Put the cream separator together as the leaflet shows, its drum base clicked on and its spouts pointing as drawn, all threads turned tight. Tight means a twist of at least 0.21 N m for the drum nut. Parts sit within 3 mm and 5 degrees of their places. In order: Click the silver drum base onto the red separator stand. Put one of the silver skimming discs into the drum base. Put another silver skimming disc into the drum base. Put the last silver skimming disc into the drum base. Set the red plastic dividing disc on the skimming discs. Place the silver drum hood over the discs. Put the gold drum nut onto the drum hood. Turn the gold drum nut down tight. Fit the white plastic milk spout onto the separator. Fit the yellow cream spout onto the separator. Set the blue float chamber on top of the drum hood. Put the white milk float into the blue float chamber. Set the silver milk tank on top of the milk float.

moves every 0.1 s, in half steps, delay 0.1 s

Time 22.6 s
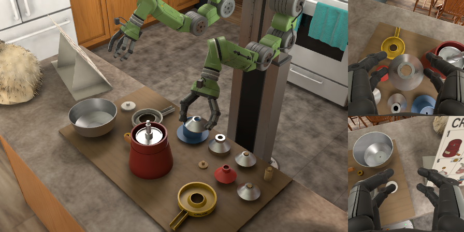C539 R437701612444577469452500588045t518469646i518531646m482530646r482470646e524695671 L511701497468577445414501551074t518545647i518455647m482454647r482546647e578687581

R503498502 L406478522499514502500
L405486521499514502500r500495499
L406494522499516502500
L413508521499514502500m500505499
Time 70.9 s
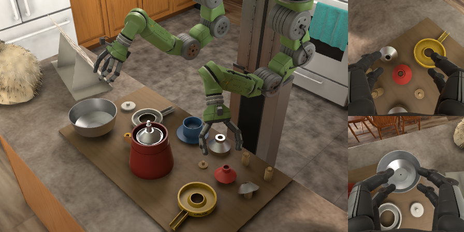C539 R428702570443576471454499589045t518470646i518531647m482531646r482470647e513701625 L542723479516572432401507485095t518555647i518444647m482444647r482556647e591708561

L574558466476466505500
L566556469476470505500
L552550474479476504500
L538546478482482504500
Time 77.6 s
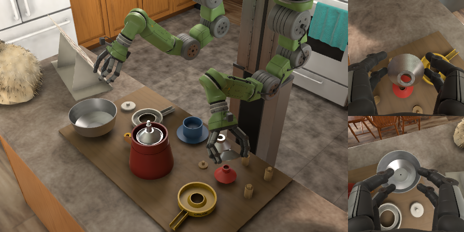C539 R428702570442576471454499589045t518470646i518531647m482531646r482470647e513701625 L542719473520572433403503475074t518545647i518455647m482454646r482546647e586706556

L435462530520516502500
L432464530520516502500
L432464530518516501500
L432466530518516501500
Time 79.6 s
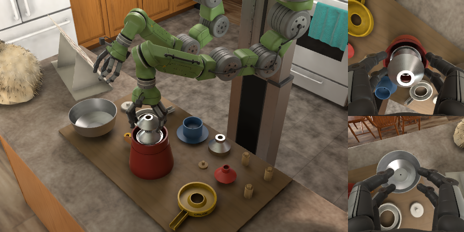C539 R428702570443576471454500589045t518470646i518531647m482531646r482470647e513701625 L475710502496599486404500528074t518545647i518455647m482454647r482546646e544674542

Lr500490500
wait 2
Lm500509500
L505498498r500490500
hold
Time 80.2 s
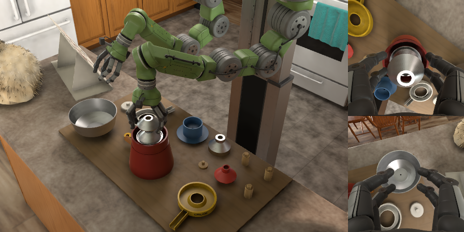C539 R427702570443576471454500589045t518470646i518531647m482531646r482470647e513701625 L475710502495599485404500528074t518545647i518455647m482454646r482546646e544674542

Lm500510500
Lr500490500
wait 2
L503502502
L503508502498500499500
L503512502
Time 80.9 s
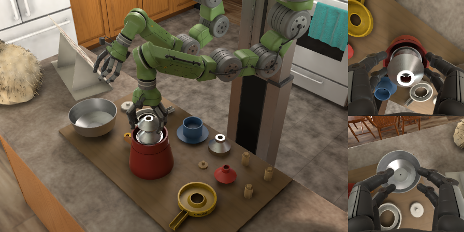C539 R427702570443576471454500589045t518470646i518531647m482531646r482470647e513701625 L475711502496599485404500528074t518545647i518455647m482454646r482545647e544675542

L503512502497500501500m500511500
L502514501
L502516501
L503518502r500489500
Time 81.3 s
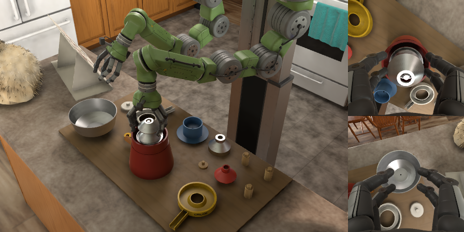C539 R427702570443576471454500589045t518470646i518531647m482531646r482470647e513701625 L475714502496599484404500528074t518545647i518455647m482454647r482546647e544678543

L503520502
L502518501
L503514499
L504510500
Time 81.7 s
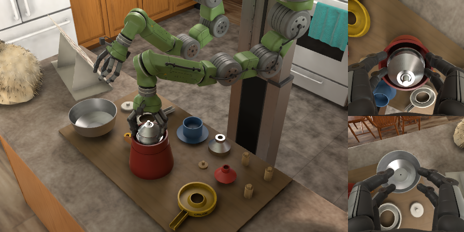C539 R427702570443576471454500589045t518470646i518531647m482531646r482470647e513701625 L475719502496599484404500528074t518545647i518455647m482454647r482546647e545680543

L503506502t500503500i500496500m500507500r500493500
L502502501t500506500i500493500m500504501r500496500
Lm500502501r500497500
Lr500499500
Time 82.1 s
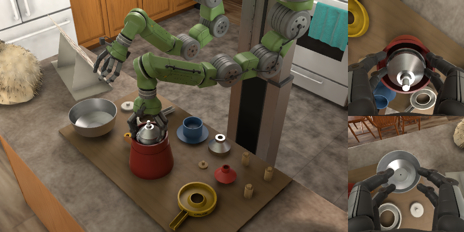C539 R427702570443576471454500589045t518470646i518531647m482531646r482470647e513701625 L475720502496599484404500528082t518549647i518451647m482453647r482546647e545681543

Lm500501500
L504498500r500501500
Lm500500499r500501500
Lm500499500r500502500
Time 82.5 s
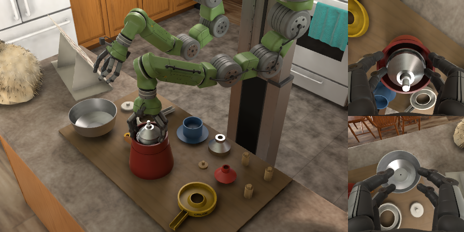C539 R427702570443576471454500589045t518470646i518531647m482531646r482470647e513701625 L475720502496599484404500528086t518551647i518449647m482453647r482547647e545681543

Lm500498500r500502500
Lm500497500r500503500
Lm500497500r500503500
hold
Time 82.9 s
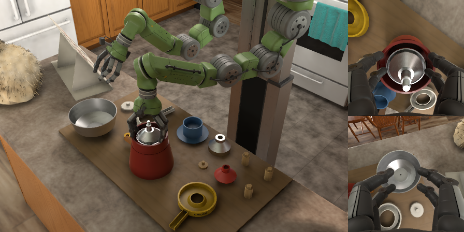C539 R427702570443576471454500589045t518470646i518531647m482531646r482470647e513701625 L475720502496599484404500528086t518551647i518449647m482450647r482551647e545681543

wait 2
L502486501
L502470501
L503454502
L509440500498500499500t500496500i500502500m500501500r500498500
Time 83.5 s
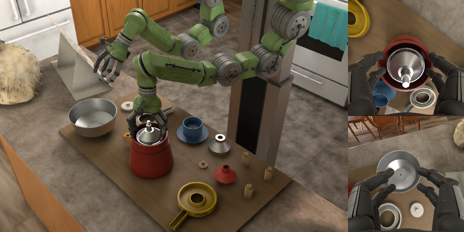C539 R427702570443576471454499589045t518470646i518531647m482531646r482470647e513701625 L475717502495599484404500528086t518551647i518449647m482449647r482551647e545679543

L524428498493500501500t500491500i500508500m500507500r500493500
L542424494486498504500t500488500i500512500m500510500r500489500
L570442489486496504500i500512500m500511500r500489500
L594466484485496503500t500495500i500512500m500511500r500488500
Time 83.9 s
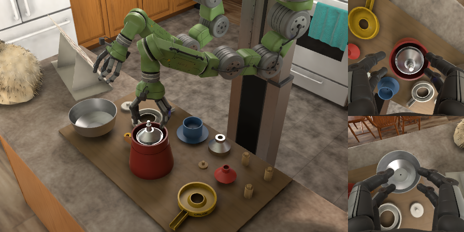C539 R427702570443576471454500589045t518470647i518531647m482531646r482470647e513701625 L481701501494597477404500527068t518541647i518457647m482456647r482543647e551673545

L603490480485496503500t500496500i500512500m500512500r500488500
L604508479485496503500t500492500i500505500m500510500r500494500
L604522479483496502500t500495500i500505500m500506500r500495500
L601530479484496500500t500494500i500503500m500504500r500496500
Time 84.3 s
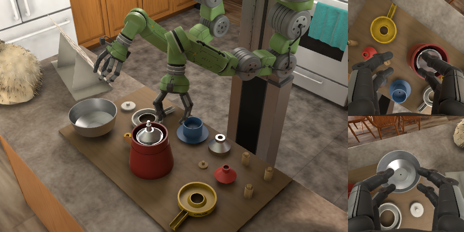C539 R428701570443576470454500589045t518470646i518531647m482531646r482470647e513701625 L502699497491593465403500525050t518534647i518468647m482468647r482532647e569683550

L599538480486496501500t500498499i500504499m500504499r500496499
L596544481485496503500t500495499i500507499m500507499r500493499
L594552480483496502500t500498500i500501500m500500499r500499500
L591558478483494502500
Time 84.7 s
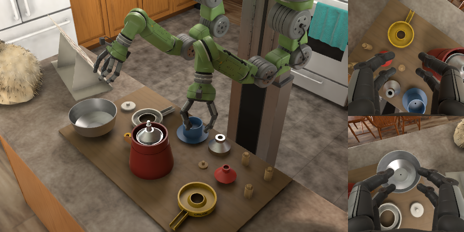C539 R428702570443576470454500589045t518470646i518531647m482531646r482470647e513701625 L520706493489589456403500523043t518530646i518472646m482473647r482528646e582692555

L584560478485494503500m500497500
L573562481486496501500
L556562483487498502500
L536554486490498501500
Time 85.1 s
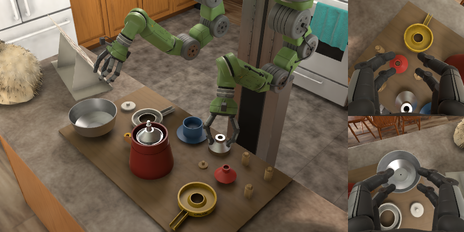C539 R428701570443576470454499589045t518470647i518531647m482531646r482470647e513701625 L538719488489583445402500520042t518529647i518471647m482471646r482528647e597705565

L519542490493498501500
L510532494
L504516498
L503504499
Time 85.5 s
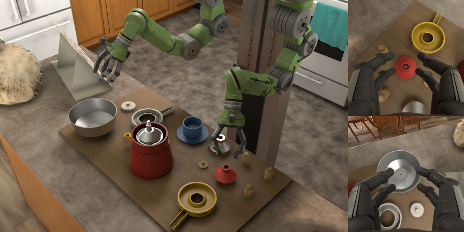C539 R428702570443576471454499589045t518470646i518531647m482531646r482470647e513701624 L544729485489580441402500519042t518529647i518471647m482471646r482528647e603710569

hold
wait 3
L501498503
hold
hold
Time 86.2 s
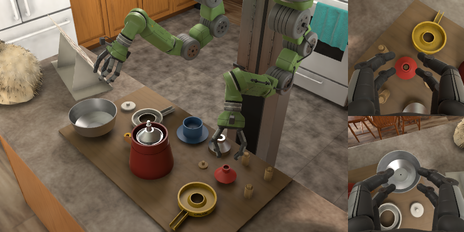C539 R428702570442576471454499589045t518470646i518531647m482531646r482470647e513701625 L544730485489580441402500519042t518529647i518471647m482471646r482528647e603711569

hold
L499514497
L498530492
L497538489
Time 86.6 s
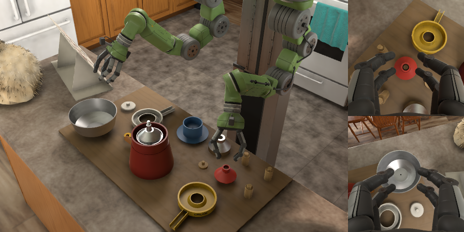C539 R428702570442576471454499589045t518470647i518531647m482531646r482470647e513701625 L543733484489580441402500518042t518529647i518471647m482471646r482528647e603712569

L499540490
L501538494
L502528497t500497500i500503500m500502500r500497500
L501518498t500491500i500508500m500508500r500494500
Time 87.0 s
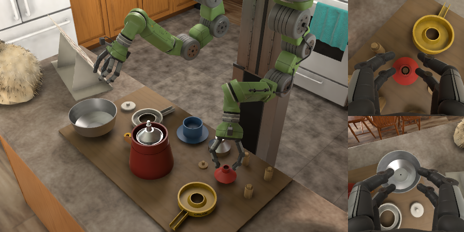C539 R428702570443576471454499589045t518470646i518531647m482531646r482470647e513701624 L543740482489580441402500518042t518529647i518471647m482471646r482528647e603713569

L501512503t500489500i500510500m500511500
L501504503t500494500i500505500m500505500r500494500
Lt500496500i500505500m500505500r500494500
Lt500497499i500504499m500503499r500495499
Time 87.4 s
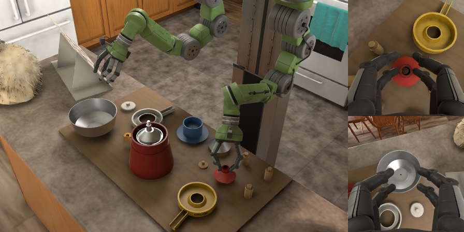C539 R428702570442576471454499589045t518470646i518531647m482531646r482470647e513701625 L543743482489580441402500518024t518519647i518479647m482479646r482522647e603714570

Lt500496498i500506498m500505498r500495498
Lt500499500i500501500m500503500r500497500
Lt500501501r500497500
Lt500502501
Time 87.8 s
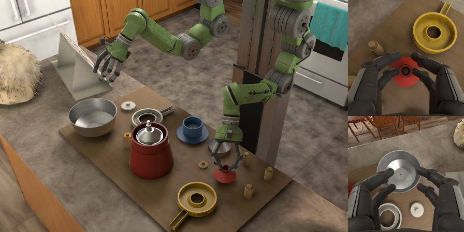C539 R428702570443576471454499589045t518470646i518531647m482531646r482470647e513701625 L543743482489580441402500518017t518517646i518483646m482480647r482520647e603714570

Lm500504500r500496499
L502498501
L502488501r500496499
L502476501m500505499r500495499
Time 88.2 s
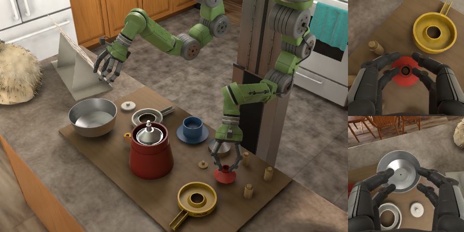C539 R428702570442576471454499589045t518470646i518531647m482531646r482470647e513701625 L543742482489580441402500518020t518518647i518482646m482480648r482520647e603714570

L500460500
L498444503500504500500m500505498
L484428507500512500500r500494498
L468420512500518500500m500506498
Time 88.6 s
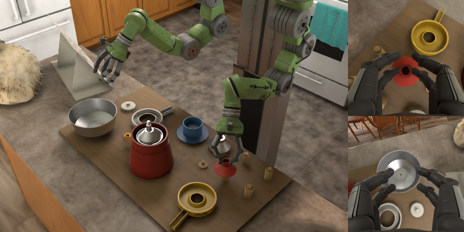C539 R428702570442576471454499589045t518470646i518531647m482531646r482470647e513701625 L542732482488580441402500521020t518518647i518482646m482480647r482520647e602712569

L452420516500522500500m500506498
L443422520502522501500r500494498
L433426524502524501500m500507498
L428430526500524500500r500493498
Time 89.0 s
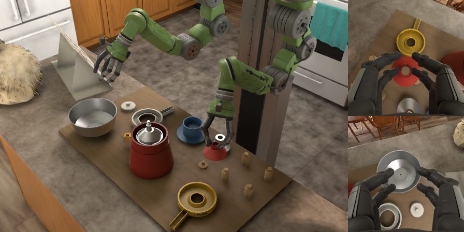C539 R428702570442576471454499589045t518470646i518531647m482531646r482470647e513701625 L530715486478580444407500537020t518518647i518482646m482480647r482519647e596707563

L428436526500524500500m500507497
L425440527499524502500m500508497
L421442529499524502500r500493497
L419446530502524501500r500492497
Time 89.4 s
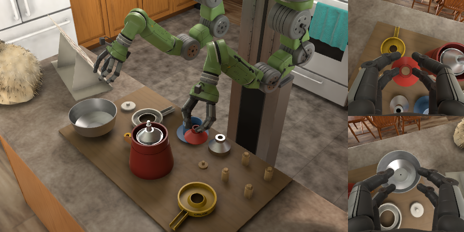C539 R428702570442576471454499589045t518470647i518531647m482531646r482470647e513701625 L513702492469580449415501553020t518518647i518482646m482481647r482519647e585699558

L417450529502526501500e439470477
L414456530499526502500m500508497e439474482
L412466530499524502500m500509497e440476484
L411476532501524503500r500491497
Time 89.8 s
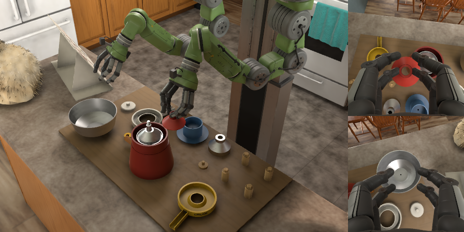C539 R428702570442576471454499589045t518470646i518531647m482531646r482470647e513701625 L491691499459580456428501569020t518518647i518482646m482481647r482519647e569690552

L419498530501524503500
L428518526499522502500
L452536516499516502500m500510497
L476544510501512503500
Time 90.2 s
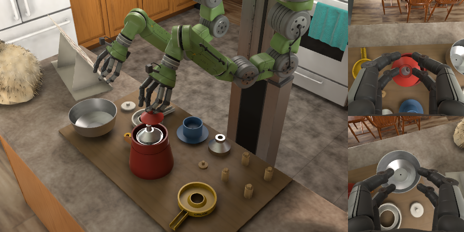C539 R427702570443576471454499589045t518470646i518531647m482531646r482470647e513701625 L475692504453580463438501579020t518518647i518482646m482481647r482519647e562689551

L494538503r500490497
L503526499
L504512500
Lm500511497
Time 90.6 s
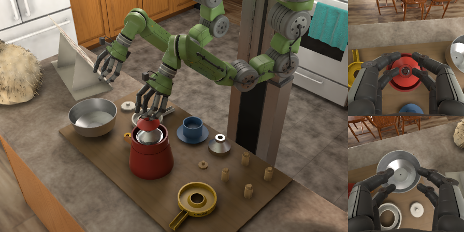C539 R428702570442576471454499589045t518470646i518531647m482531646r482470647e513701625 L473700505451580465441500581020t518518647i518482646m482481647r482519647e563693552

hold
Lr500489497
hold
Lm500511497
L503502499
L504506500498502499500m500512496r500488497
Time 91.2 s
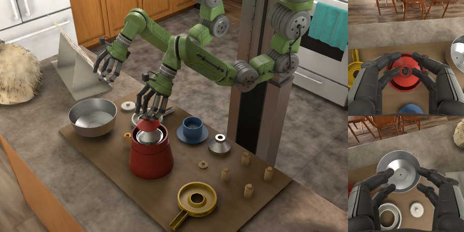C539 R427702570443576471454499589045t518470646i518531647m482531646r482470647e513701625 L473700505451580465441500581020t518518647i518482646m482481647r482519647e563693552

L504510500
L503510499498500499500
L503512499
L502512501m500513496r500488496
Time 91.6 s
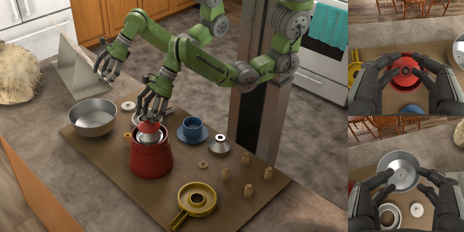C539 R428702570443576471454499589045t518470646i518531647m482531646r482470647e513701625 L474702505452580464442501581020t518518647i518482646m482481647r482519647e563694552

L503514502
L504514500
L503516499
L502518501m500513495r500487495
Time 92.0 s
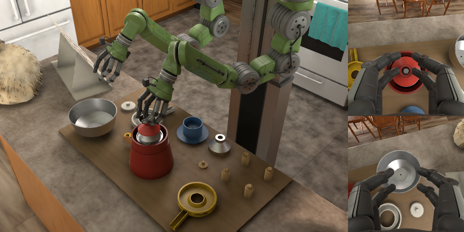C539 R427702570443576471454500589045t518470646i518531647m482531646r482470647e513701625 L474705505452580464442501581020t518518647i518482646m482481647r482519647e564696553

L503516502
L502514501
L502514501m500514495
L503514499r500487495
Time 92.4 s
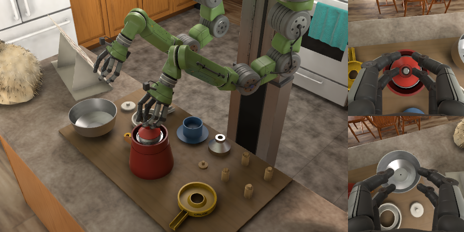C539 R428702570443576471454499589045t518470647i518531647m482531646r482470647e513701625 L473710505452580464442501581020t518518647i518482646m482481647r482519647e566698553

L503510499
L504504500i500499500
L503504502t500506500i500493500m500507496r500493496
Lt500511500i500489500m500501496r500499496
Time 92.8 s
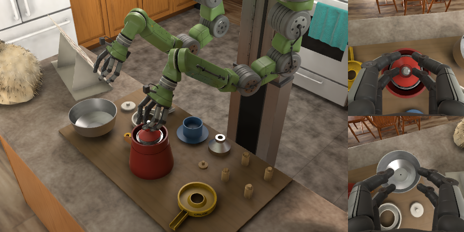C539 R428702570443576471454500589045t518470646i518531647m482531646r482470647e513701625 L474712505452580464442501581020t518518647i518482646m482481647r482519647e566699553

L502502501m500499497r500501497
Lm500498498r500502498
Lm500497499r500503499
Lm500495500r500504500
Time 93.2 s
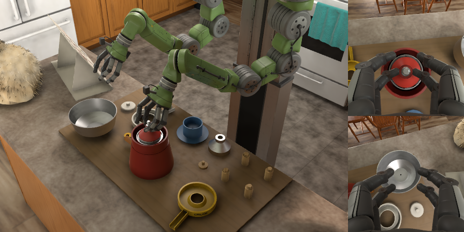C539 R427702570443576471454499589045t518470646i518531647m482531646r482470647e513701625 L473712505452580464442501581041t518529647i518472647m482479644r482521644e566699554

Lm500493502r500506502
Lm500494503r500506503
hold
Lm500498501
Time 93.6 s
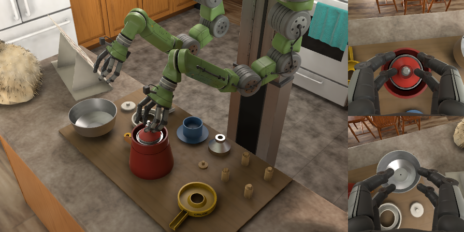C539 R428702570443576471454500589045t518470646i518531647m482531646r482470647e513701625 L474712505452580464442501581041t518529647i518471647m482473645r482527645e566699554

hold
L503490499
L504478500i500499500m500499500r500501500
L515470506500496500500t500504500i500495500m500495500r500505500
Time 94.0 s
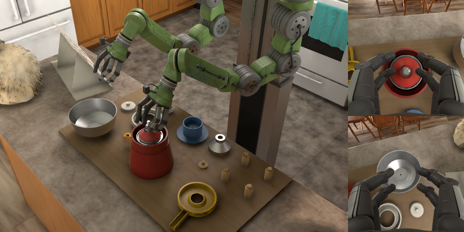C539 R427702570443576471454499589045t518470646i518531647m482531646r482470647e513701625 L474711505452580464442501581041t518529647i518471647m482471646r482529647e566699553

L531468511501492498500
L555476517501486498500t500504500
L577490523503482499500
L588502527504480498500
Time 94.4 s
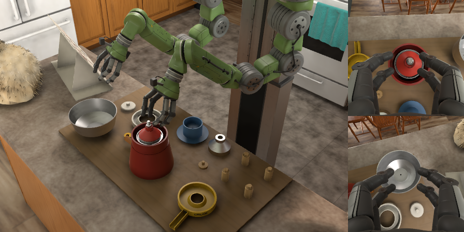C539 R427702570443576471454500589045t518470646i518531647m482531646r482470647e513701625 L482706507455580461436501577050t518533647i518467647m482467646r482533646e569698555

L594510528505480496500
L594518528505480496500
L593524527504478498500
L591526526502478497500
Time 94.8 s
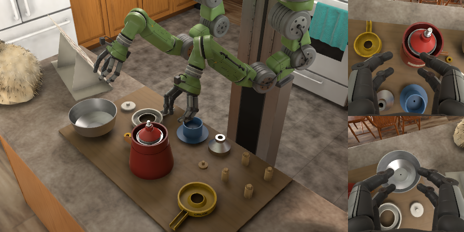C539 R428702570443576470454500589045t518470646i518531647m482531646r482470647e513701625 L505709514463582457424499565051t518533647i518467647m482467646r482533646e587703563

L591530526503480495500
L591534526505480496500
L591536526505478496500
L587540524505478496500
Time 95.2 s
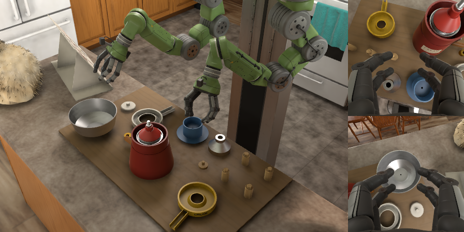C539 R428702570443576470454500589045t518470646i518531647m482531646r482470647e513701624 L522715519470584454416499554051t518533647i518467647m482467646r482533646e599705568

L581544523504480498500
Re500498500 L570544519502482497500e561518518
L557542514502484497500
L537538507502488497500
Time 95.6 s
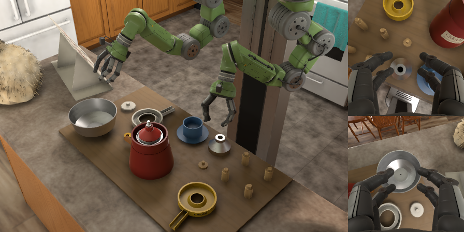C539 R428702570443576471454499589045t518470646i518531647m482531646r482470647e513701624 L540725523479585452409500540051t518533647i518467647m482467646r482533646e617709573

L521532503
L511522501
hold
hold
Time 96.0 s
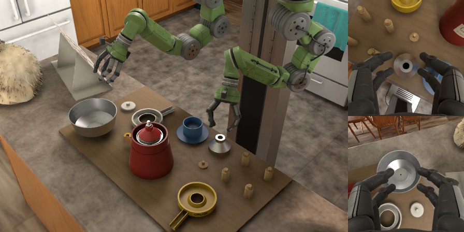C539 R428702570443576471454499589045t518470646i518531647m482531646r482470647e513701624 L542730524481586452408501538051t518533647i518467647m482467646r482533646e620710574

L502502501
L499514497
L498528495502500501500
L498538492
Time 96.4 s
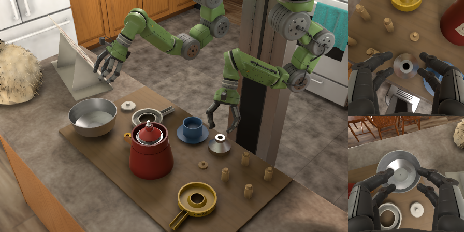C539 R428702570443576471454499589045t518470647i518531647m482531646r482470647e513701624 L542732523481586452408501538051t518533647i518467647m482467646r482533646e620711574

L498542492
L498536496
L501528498t500497500i500503500m500502500r500497500
L502520501t500492500i500508500m500508500r500492500
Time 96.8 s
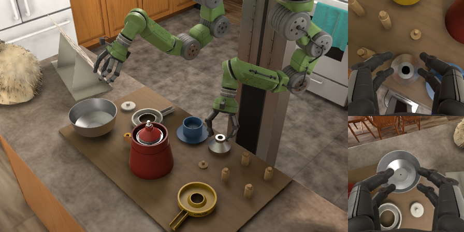C539 R428702570443576471454499589045t518470646i518531647m482531646r482470647e513701624 L541741522481586453408500538051t518533647i518467647m482467646r482533646e621714575

L502512501t500488500i500512500m500512500r500488500
Lt500488500i500512500m500512500r500488500
Lt500498500i500502500m500501500r500499500
Lt500499498i500503498m500505498r500495498
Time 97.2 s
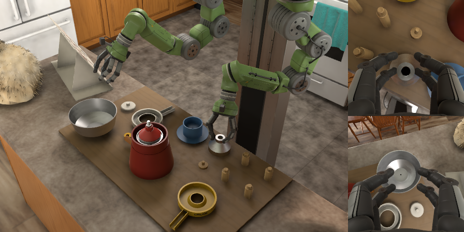C539 R428702570443576471454499589045t518470646i518531647m482531646r482470647e513701624 L541743521480586453408500538026t518521647i518478647m482474647r482525647e622714576

Lt500500499
Lt500495499i500506498m500509498r500490498
hold
Li500504500
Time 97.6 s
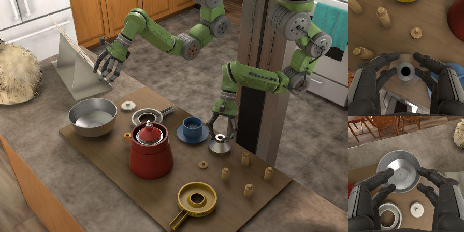C539 R428702570443576471454499589045t518470646i518531647m482531646r482470647e513701624 L541743521481586453408500538022t518519645i518481645m482475646r482525646e622714576

hold
hold
hold
L502488501
L502476501
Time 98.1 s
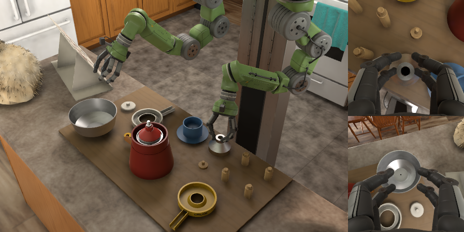C539 R428702570443576471454499589045t518470646i518531647m482531646r482470647e513701624 L541742521481586453408500538018t518518645i518484645m482475647r482524647e622714576

L497460501499504502500
L489448499500508500500
L476434493500510500500
L464424491500512500500
